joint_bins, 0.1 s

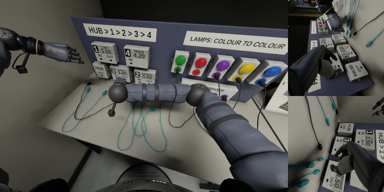R joints 76 2 -85 100 19 -91 21, 545 100 924, 60 -44 -67, 58 81 0, 18, tips 15 24 124, 15 70 125, 7 44 74, -10 40 66, -21 39 59. L joints 78 65 -56 77 123 -73 -112, 617 358 1059, 72 -20 -67, 26 97 0, 18, tips 15 -24 124, 15 -70 125, 6 -43 74, -10 -40 66, -22 -40 59. Torso joints 613. Base. Head 0 48. Camera 129 0 1323, 67 0 -74, 0 -100 0

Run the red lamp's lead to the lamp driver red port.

124 117 124 111 123 131 132 49 128 128 128 128 128 128 128 128 128 128 128 128 128 128 128 128 128 128 128 128 128 128 48 128 128 128 128 128 128 128 128 128 128 128 128 128 128 128 128 128 128 128 128 128
